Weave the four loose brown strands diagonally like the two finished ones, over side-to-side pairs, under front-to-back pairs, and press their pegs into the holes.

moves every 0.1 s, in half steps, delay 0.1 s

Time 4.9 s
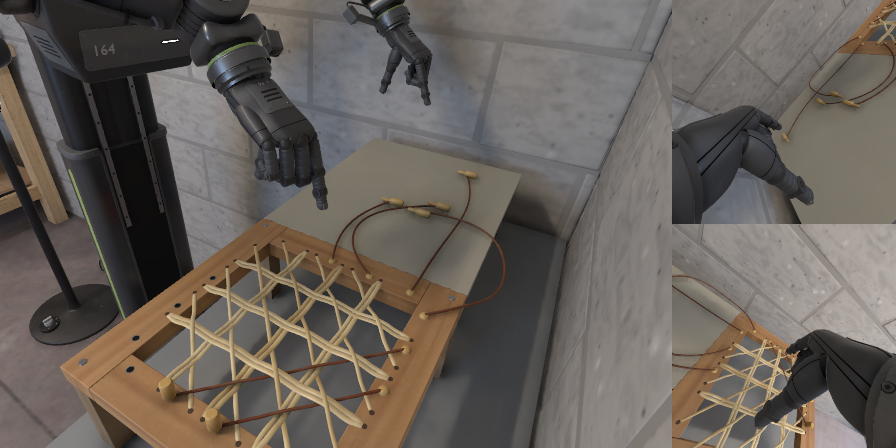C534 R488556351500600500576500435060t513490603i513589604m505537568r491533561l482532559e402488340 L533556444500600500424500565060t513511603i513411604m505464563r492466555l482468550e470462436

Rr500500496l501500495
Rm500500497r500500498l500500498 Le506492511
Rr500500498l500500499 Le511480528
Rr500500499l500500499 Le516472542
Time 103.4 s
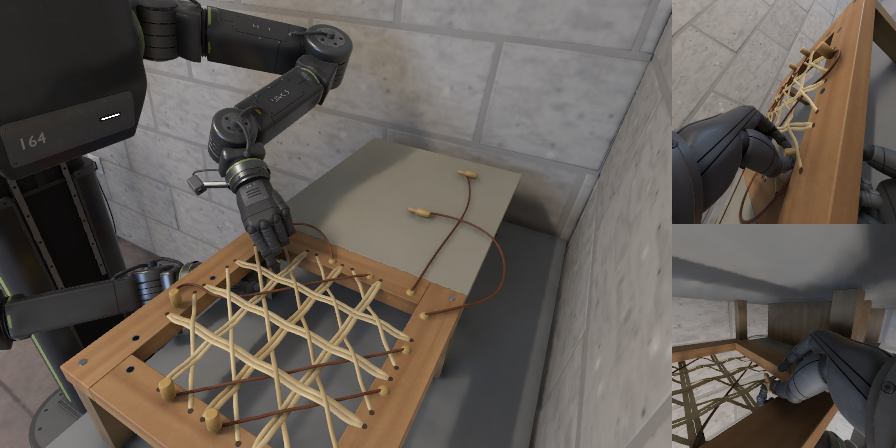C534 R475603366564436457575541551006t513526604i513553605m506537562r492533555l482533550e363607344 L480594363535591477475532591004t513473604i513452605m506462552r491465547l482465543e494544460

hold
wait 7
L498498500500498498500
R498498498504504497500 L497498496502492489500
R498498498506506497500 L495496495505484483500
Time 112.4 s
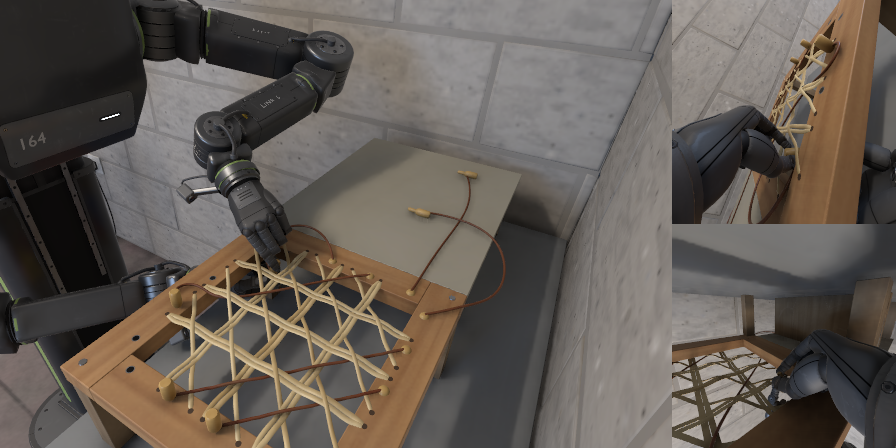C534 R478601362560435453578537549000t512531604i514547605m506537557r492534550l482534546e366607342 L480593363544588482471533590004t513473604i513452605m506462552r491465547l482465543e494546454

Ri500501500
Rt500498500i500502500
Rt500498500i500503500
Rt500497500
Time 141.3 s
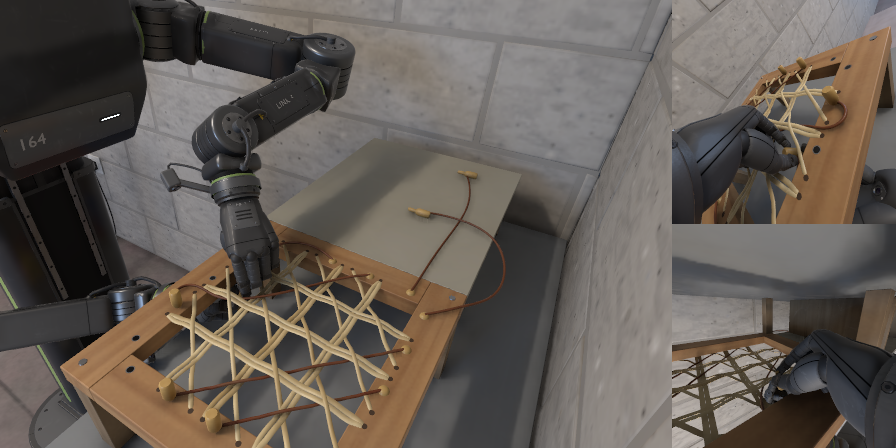C534 R469602350557435450581537545000t513533605i514547605m506538552r492535547l481535543e356605337 L471595351501600490459509591003t512472605i513449607m506463562r492466555l482467550e495544444

Ll501500498
Li501508498r500500497
Lt500493498i500506498m500500497l501500498
Lr500500498
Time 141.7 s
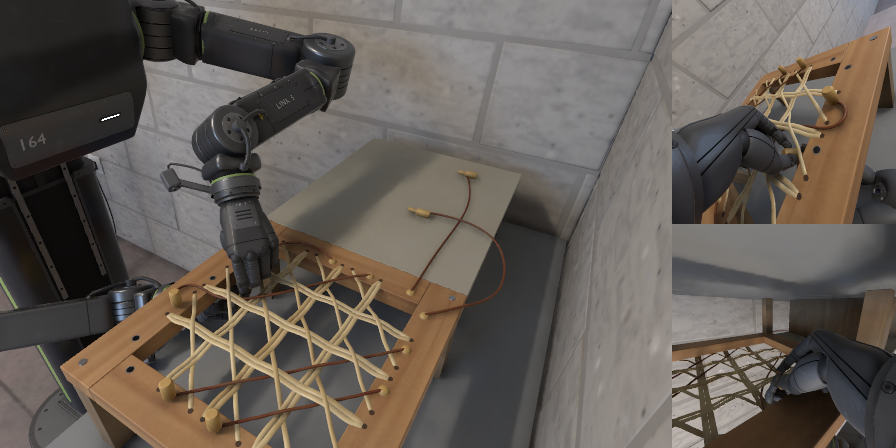C534 R469602350557435450581537545000t513533605i514548605m506538552r492535547l481535543e356605337 L471595351501600490459509591001t513471605i514451606m506463559r492467553l483467548e495544444

Lr500499498l500499499
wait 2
Lt500497499i500503499
Lt501500500i500501500r500501501l500501500
Lt500501500i500499500
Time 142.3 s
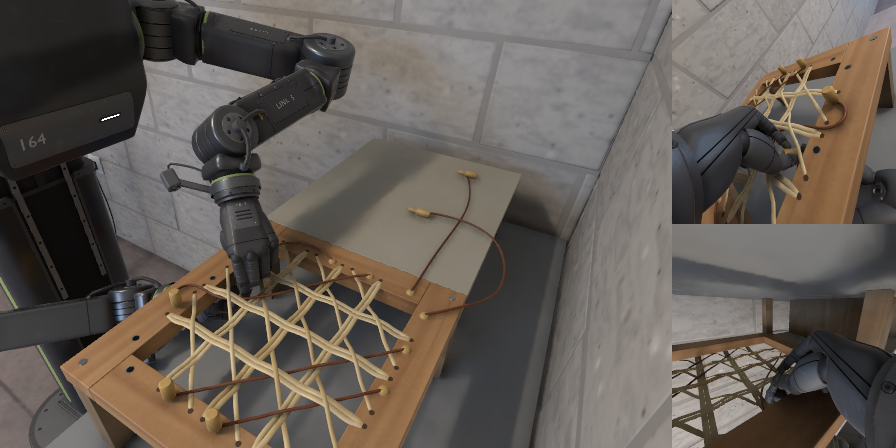C534 R469602350557435450581537545000t513533605i514548605m506538552r492535547l481535543e356605337 L471595351501600490459509591002t512471605i513450606m506463557r492466551l482466546e495544444

Lt500502500i500498500
Lt500502500i500498500
Lt500503500i500497500
Lt500504500i499496500m500500502r500500501l500500501
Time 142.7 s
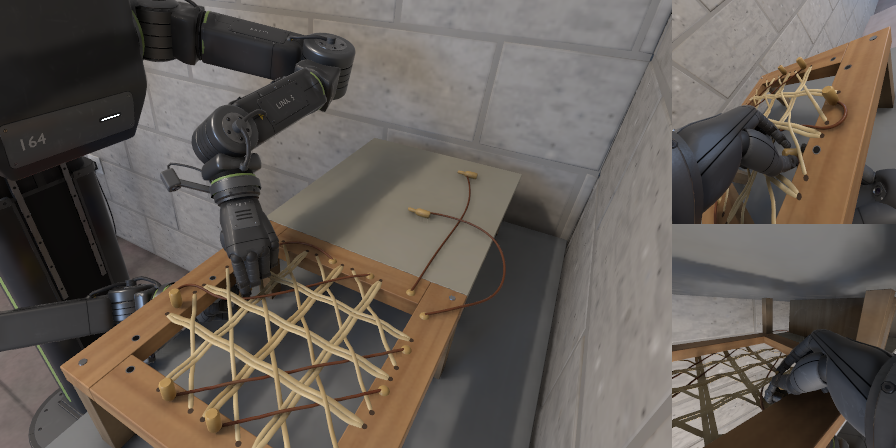C534 R469602350557435450581537545000t513533605i514547605m506538552r492535547l481535543e356605337 L471595351501600490459509591005t513473605i513448606m506463557r492467552l482467547e495544444

Lt500503500m500501503r500500502l500500502
Lt500501500m500500504l500500502
Lm500500503r500500502
Ll500500501
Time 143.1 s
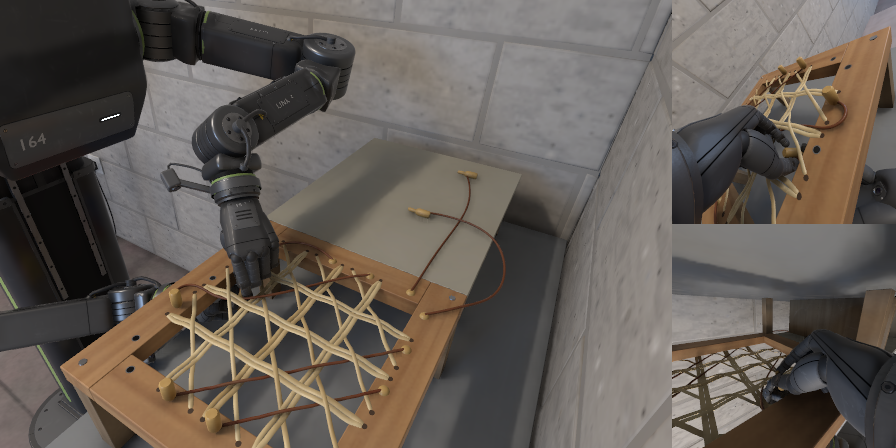C534 R469602350557435450581537545000t513533605i514547605m506538552r492535547l481535543e356605337 L471595351501600490459509591010t512477605i512445606m506464560r492467553l482467548e495544444

Ll500500501
Lr499499501l500500501
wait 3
R498498500
L498500502500500498500
Lt500496500i501505500
Lt500494500i501508500
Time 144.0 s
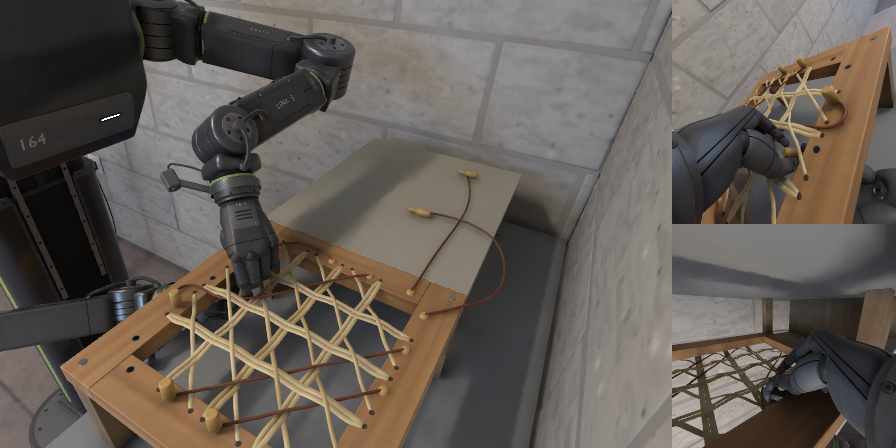C534 R469602350557435450581537545000t513533605i514547605m506538552r492535547l481535543e356605337 L471595351502599490459510591010t513476605i512444606m506463562r491466555l482467550e495544444

Lt500494500
Lt500494500i501507500
Lt500495498i501507497
Lt501491497i502511496m500500498r500500498l501499498
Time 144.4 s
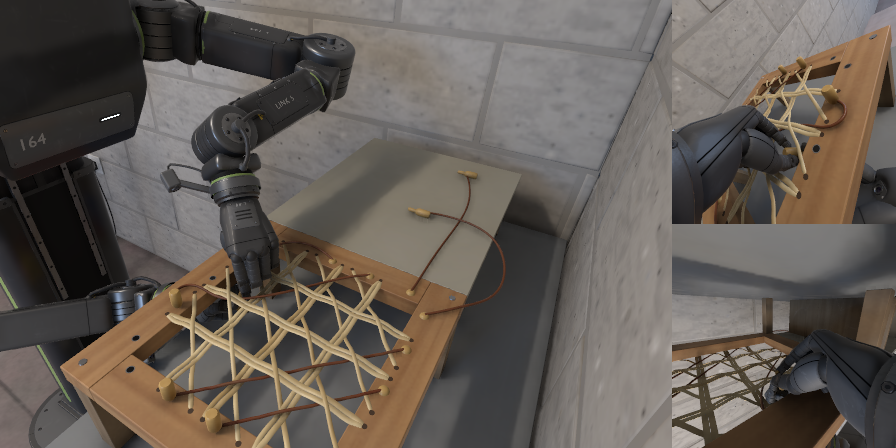C534 R469602350557435450581537545000t513533605i514547605m506538552r492535547l481535543e356605337 L471595351502599490459510591003t512472605i513449607m506463562r491466555l482467550e495544444

Lt501490496i502511495m500500497
Lr500500498
Lm500500497r500500498l500500498
Li501510497r500500498
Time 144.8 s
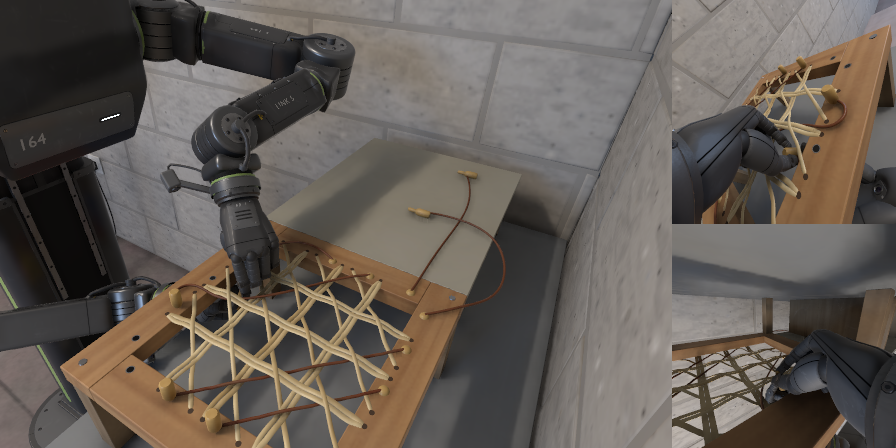C534 R469602350557435450581537545000t513533605i514547605m506538552r492535547l481535543e356605337 L471595351502599490459510591003t513472605i513450606m506463559r491466553l482466548e495544444

hold
L498498500m500500497r500500498l500500498
hold
hold
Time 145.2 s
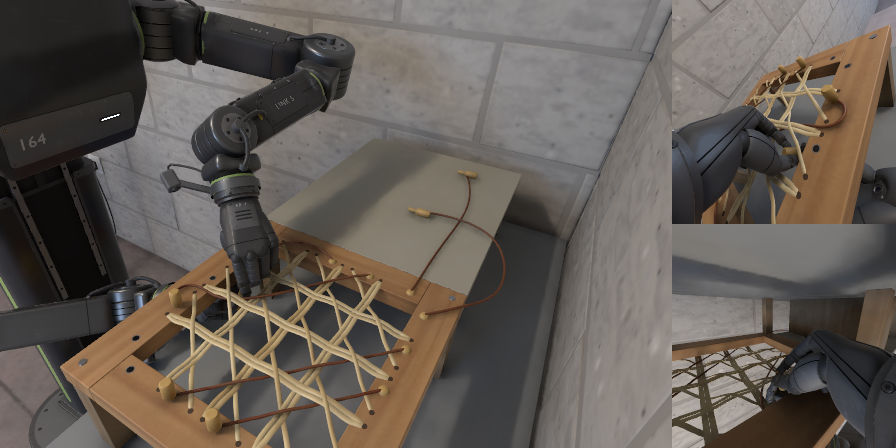C534 R469602350557435450581537545000t513533605i514547605m506538552r492535547l481535543e356605337 L471595351502599490459510591003t513472604i513450606m506463556r491466551l482466546e495544444

Rt501505498i500495499 Lm500500498r500499498l501499498
Rt500501500i500499500
Rt500499500i500501500
Rt500498500i500501499 Lm500499499r500499498l500499499
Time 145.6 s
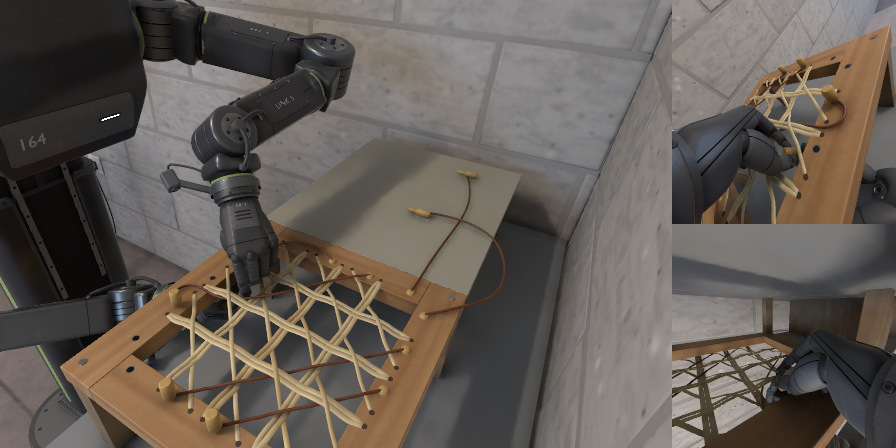C534 R469602350557435450581537545000t512532605i514549606m506538552r492535547l481535543e356605337 L471595351502599490459510591003t512472604i513450606m506463554r492465549l482466544e495544444

Rt500498500i500502500
Rt501497500i500503500
Rt501496500i500504500
Rt500496500i499501500m500500502r500498502l500500502
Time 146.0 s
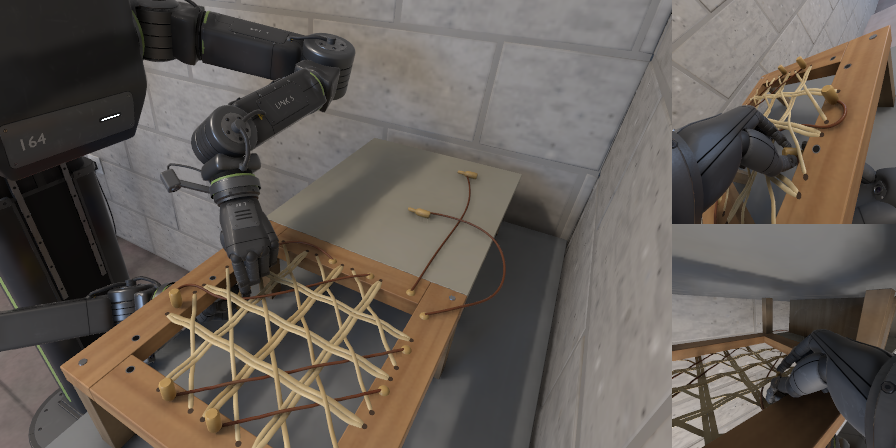C534 R469602350557435450581537545002t513529605i514551606m506538552r492535547l481535543e356605337 L471595351502599490459510591003t512472604i513450606m506462553r492465547l482465543e495544444

Rm500498506r500499505l501498504
Rm500499505r500499504l501497504
R498504500501500504500t500499500i500501500r500500503l500498504 L498488502502506498500
R498512500502500510500m500499503r500500502l500500503 L501470504504514491500e507464503
